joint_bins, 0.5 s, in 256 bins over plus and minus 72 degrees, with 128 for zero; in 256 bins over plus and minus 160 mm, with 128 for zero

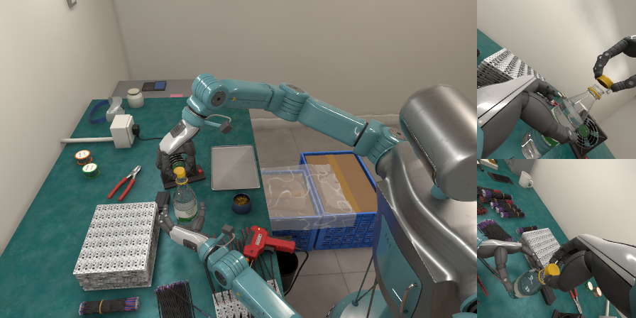R joints 123 35 -78 69 -94 76 -167, 707 -210 238, 0 0 -100, 92 38 0, 24, tips 15 26 124, 24 64 125, 6 66 125. L joints 73 -3 -56 61 36 -7 94, 705 -183 122, 8 -100 0, -100 -8 -1, 83, tips 16 3 125, 21 -95 126, 4 -96 125. Torso joints 114. Camera 602 406 780, -6 -77 -64, -100 7 1

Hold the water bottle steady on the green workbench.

127 130 128 131 128 127 129 24 128 128 128 128 128 128 128 128 128 131 120 126 117 118 132 138 185 127 123 128 128 134 128 128 135 128 128
